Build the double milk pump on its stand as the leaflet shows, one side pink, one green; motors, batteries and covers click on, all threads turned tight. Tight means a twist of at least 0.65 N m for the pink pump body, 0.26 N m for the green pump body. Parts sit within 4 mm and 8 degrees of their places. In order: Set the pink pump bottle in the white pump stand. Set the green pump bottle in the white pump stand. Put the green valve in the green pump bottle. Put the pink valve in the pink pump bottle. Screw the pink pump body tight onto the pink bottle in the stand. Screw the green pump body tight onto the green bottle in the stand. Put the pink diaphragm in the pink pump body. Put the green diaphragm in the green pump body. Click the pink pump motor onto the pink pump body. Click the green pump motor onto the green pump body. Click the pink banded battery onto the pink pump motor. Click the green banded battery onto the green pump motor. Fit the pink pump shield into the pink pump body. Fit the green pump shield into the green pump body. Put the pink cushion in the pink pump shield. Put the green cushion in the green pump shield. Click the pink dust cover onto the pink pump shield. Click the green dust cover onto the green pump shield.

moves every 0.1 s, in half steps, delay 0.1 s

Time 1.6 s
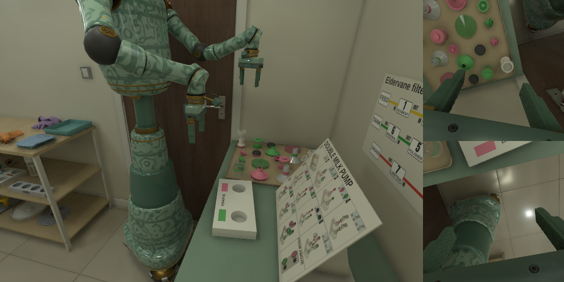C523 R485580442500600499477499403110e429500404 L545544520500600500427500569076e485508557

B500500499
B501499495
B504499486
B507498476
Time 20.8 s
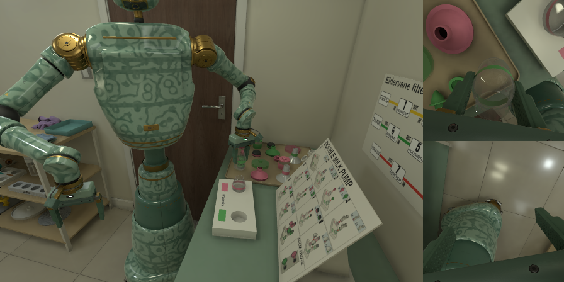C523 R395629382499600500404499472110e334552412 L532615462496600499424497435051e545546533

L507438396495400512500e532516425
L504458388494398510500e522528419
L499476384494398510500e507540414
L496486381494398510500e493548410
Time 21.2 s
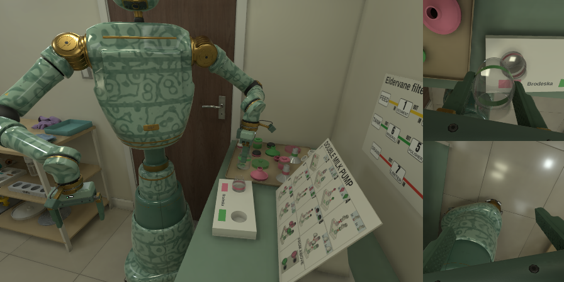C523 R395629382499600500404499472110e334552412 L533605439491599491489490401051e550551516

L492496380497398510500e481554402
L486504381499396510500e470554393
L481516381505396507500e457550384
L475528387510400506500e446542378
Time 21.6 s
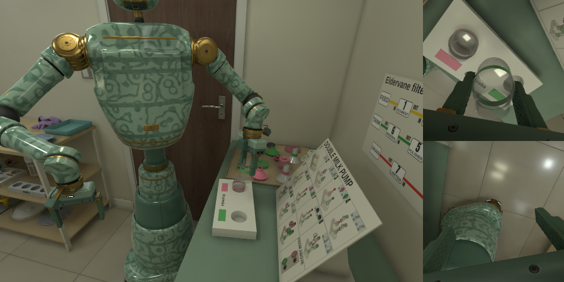C523 R395629382499600500404499472110e334552412 L531606413493599486560493421051e544562493

L471542399516406503500e437534380
L470554414520418498500e433526390
L476556442517452496500
L481548470512484495500
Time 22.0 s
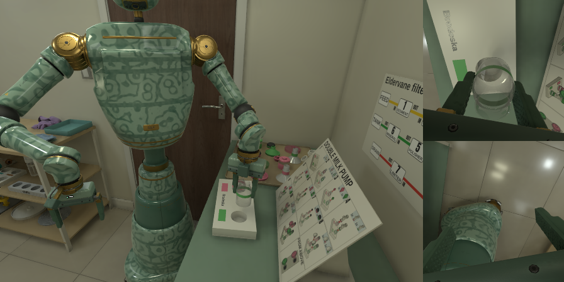C523 R395629382499600500404499472110e334552412 L525616395498600497593501464051e531567469

L489528488
L496512499
hold
hold
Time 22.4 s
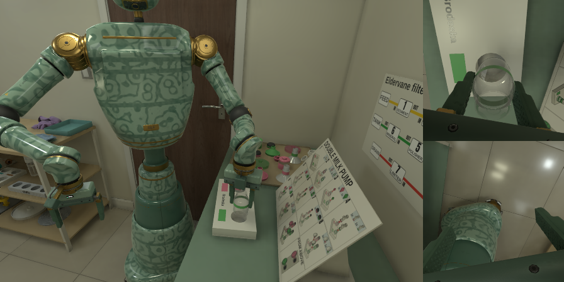C523 R395629382499600500404499472110e334552412 L524619393500600499594500465051e529568467

L496504502
L494508500
L494512500
L496514502
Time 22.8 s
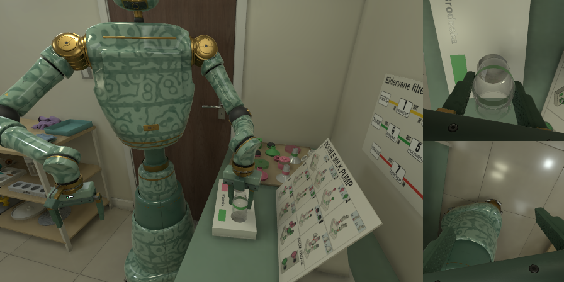C523 R395629382499600500404499472110e334552412 L523621393499600499594500465051e528568466

L499516502
L499518502497500500500
L500520500
L500520500
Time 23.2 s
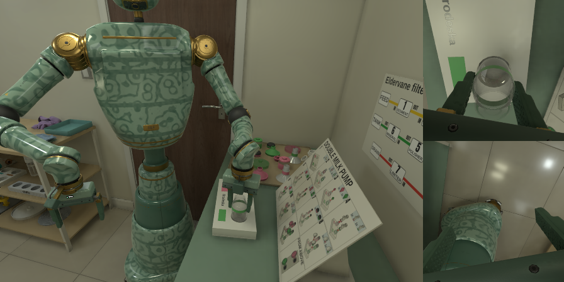C523 R395629382499600500404499472110e334552412 L523625393499600498594500465051e528569467

L500520500
L499520502
L499518502
L499516502
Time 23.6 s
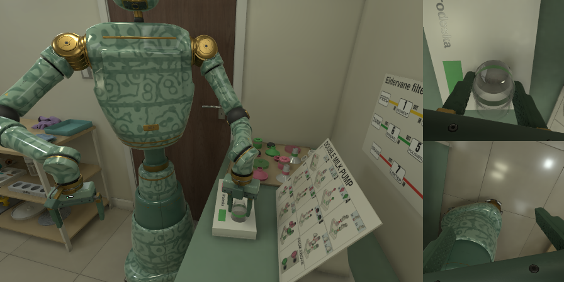C523 R395629382499600500404499472110e334552412 L523630393499600498594500465051e527569467

L502510501
L500504500
hold
hold
L500500500500500500521
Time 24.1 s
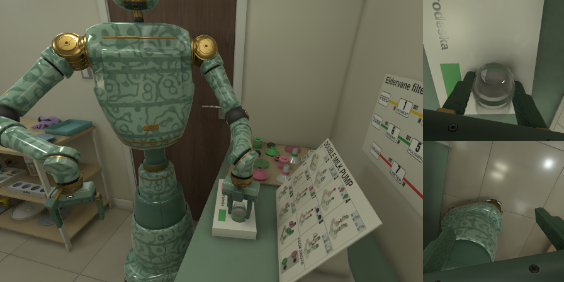C523 R395629382499600500404499472110e334552412 L523631393499600498594500465051e526570467

hold
hold
hold
L502492501
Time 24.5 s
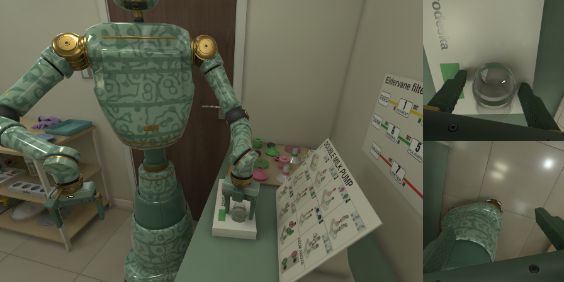C523 R395629382499600500404499472110e334552412 L523631393499600498594500465072e526570467

L502482501
L499468502
L499452502
L500440506501498498500
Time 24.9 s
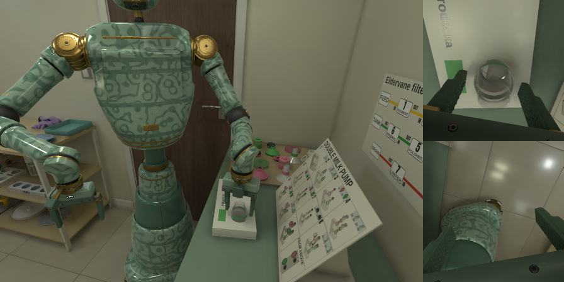C523 R395629382499600500404499472110e334552412 L523624393499600498594500465072e528569467

L503436515505492497500
L504448545506482492500
L508464583508472488500
L511482614507466485500
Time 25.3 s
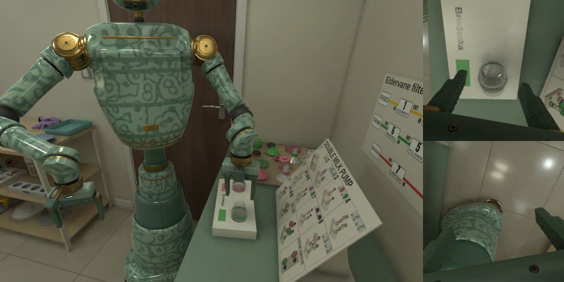C523 R395629381499600500404499472110e334552412 L524613403505600502597496476072e532568474

L513496632507464482500e532498598
L514506638508462481500e529492601
L514510638510462479500e528484600
L513514639510462479500e526478596
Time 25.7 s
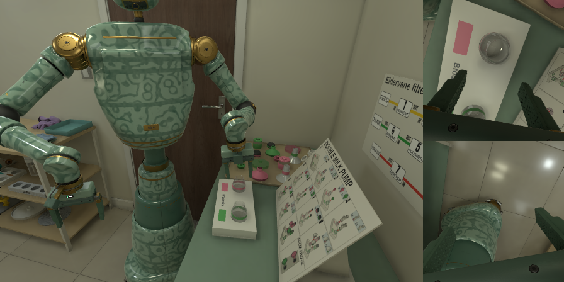C523 R395629382499600500404499472110e334552412 L527614431518598509598482503072e539566495

L511518638510462479500e522472595
L511520638510462479500e516466590
L513520639510460479500e512462584
L511522641511458478500e509460579
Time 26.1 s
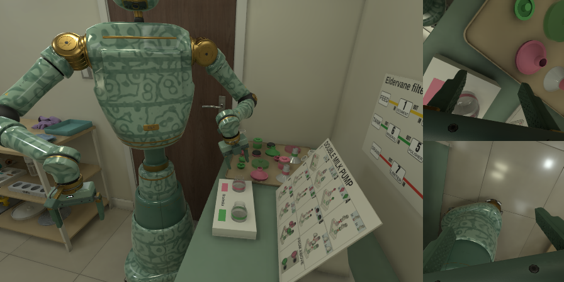C523 R395629382499600500404499472110e334552412 L529618460528594521590467529072e543559515

L510522640513458479500e504458572
L508524636514458480500e501460567
L506524631514458480500e498464558
L505522612510466485500
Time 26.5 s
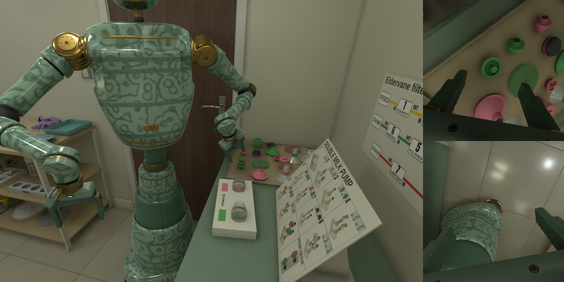C523 R395629382499600500404499472110e334552412 L531623489532587539571451550072e543551529

L505520578503480490500
L502514544501490493500
hold
hold
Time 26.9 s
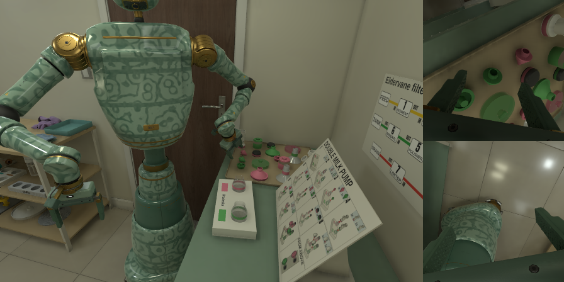C523 R395629382499600500404499472110e334552412 L531626500533584543563447556072e543547534

L500500500
hold
L500500500500500500460
hold
hold
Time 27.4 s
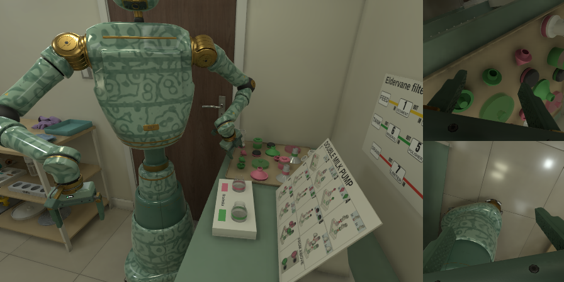C523 R395629382499600500404499472110e334552412 L531626500533584543563447556045e543547534

hold
L505508507
L511526515
L516536519500502500500
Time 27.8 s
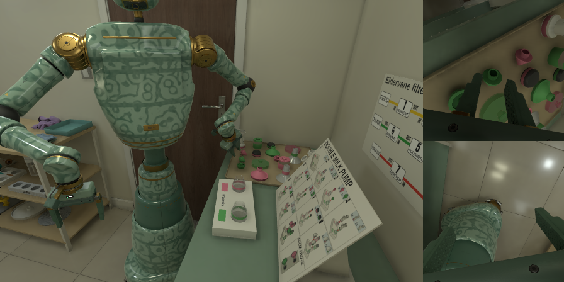C523 R395629382499600500404499472110e334552412 L532628501533584543563447556032e543547534

L516536519
L514532517
L513528516
L509520511
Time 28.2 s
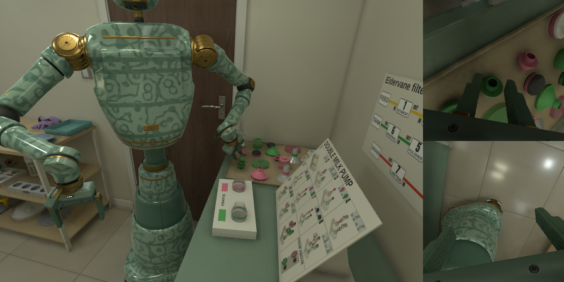C523 R395629382499600500404499472110e334552412 L535635505533584543563446556032e542547535

hold
hold
hold
hold
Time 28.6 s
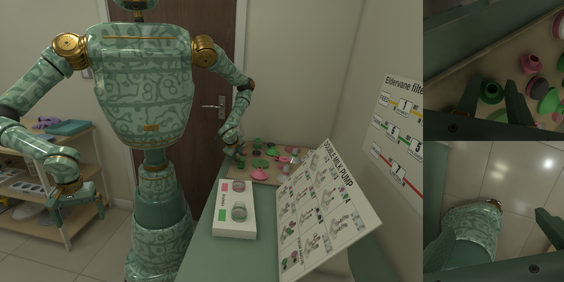C523 R395629382499600500404499472110e334552412 L536637505533584543564447556032e542547535

L499500502500500500479
hold
hold
hold
hold
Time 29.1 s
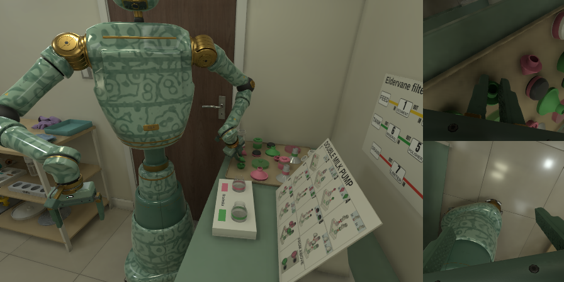C523 R395629382499600500404499472110e334552412 L536637506533584543563447556013e542547535

hold
L500498500500500500496
L500486500
L501472498499498502500
L503452487496486507500
L502436470494470516500
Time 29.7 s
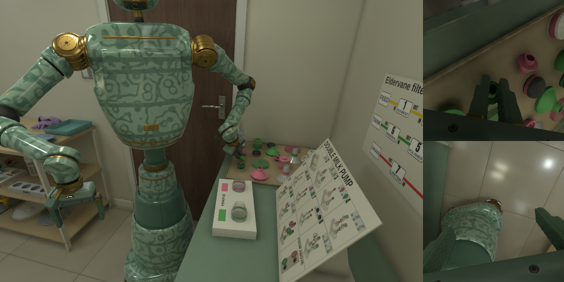C523 R395629382499600500404499472110e334552412 L536633505531585543563448557012e546542535

L495430438489458522500
L486432412487450528500
L477440394484446531500
L472448384484444531500
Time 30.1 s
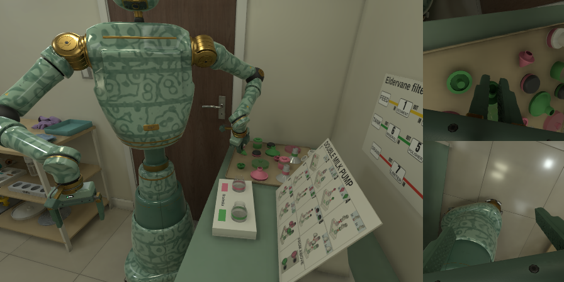C523 R395629382499600500404499472110e334552412 L535619491502592540549464579012e555533528

L471456380481442531500e509514468
L472462379481444531500e498530475
L470466378480446533500
L472470376480446533500
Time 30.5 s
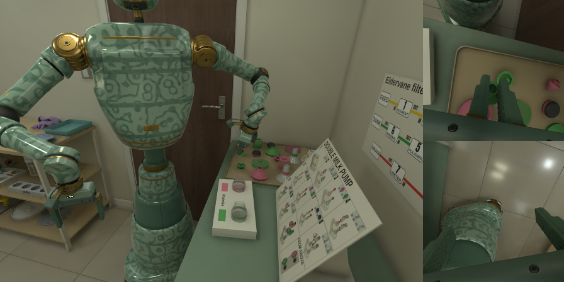C523 R395629382499600500404499472110e334552412 L529609465468592522519484597012e556538521

L473474377480446533500e481552473
L474474376479448534500e472562474
L474478376479450534500e468566470
L477482376479450537500e462568468
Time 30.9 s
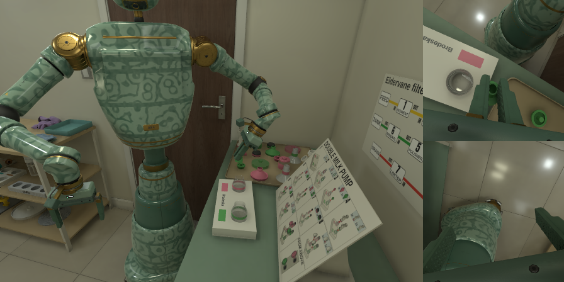C523 R395629382499600500404499472110e334552412 L523604439444582492484498599012e551549515

L482486377479450537500e455570464
L486490381479452537500e447570460
L490504394480458536500e442566461
L496516412484464531500e442558464
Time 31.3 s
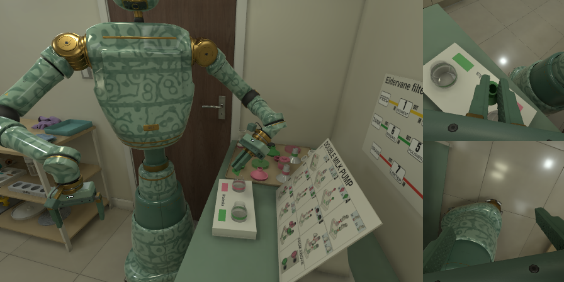C523 R395629382499600500404499472110e334552412 L520601414432561460451502587012e541563506

L501522443489474522500
L504520474491482513500
L502512491495490506500
hold
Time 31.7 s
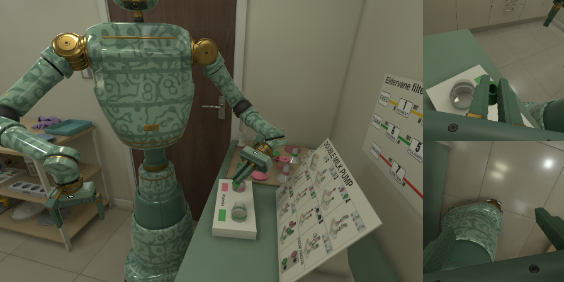C523 R395629382499600500404499472110e334552412 L520605404432547445437500578012e534569503

L500502500
L500502500500500500500
L500500500
L500498497
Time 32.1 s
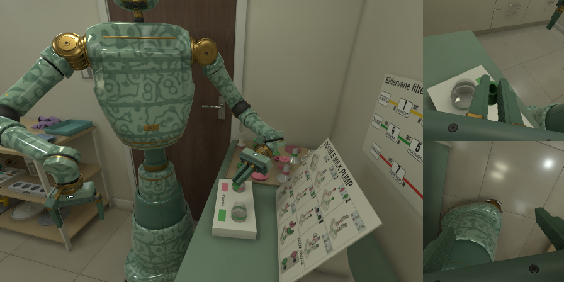C523 R395629382499600500404499472110e334552412 L520606404432547444437500577012e534570503

L501500483
L506504465
L507506458
L507506461
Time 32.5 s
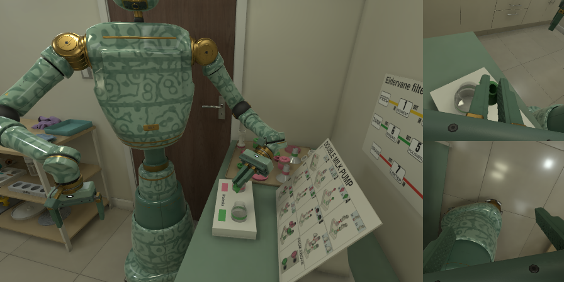C523 R395629382499600500404499472110e334552412 L521606399432547444437500578012e534570497

L506506468
L502508476499500502500
L503508484
L502510491
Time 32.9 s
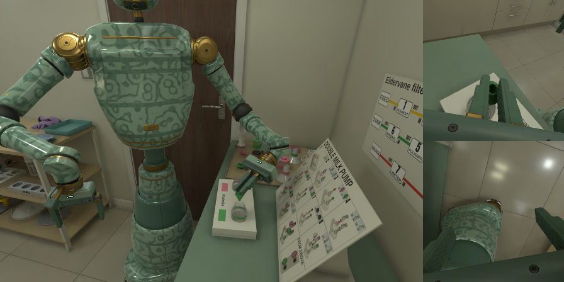C523 R395629382499600500404499472110e334552412 L521608393431546444437500578012e534570490

L500516497
L500520500
L500522500
L500522500
